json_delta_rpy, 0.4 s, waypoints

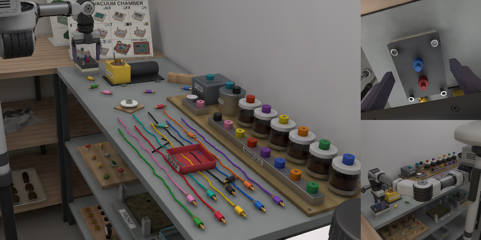R 652 388 62, 0 0 -100, 99 -15 0, 90. Base. Camera -174 -1436 680, 54 73 -41, 82 -58 5

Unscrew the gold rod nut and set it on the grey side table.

{"arm": {"position": {"x": 6.6, "y": -14.1, "z": 70.9}, "rotation": {"roll": -0.2, "pitch": 0.3, "yaw": -13.8}, "grip": 0.45}}
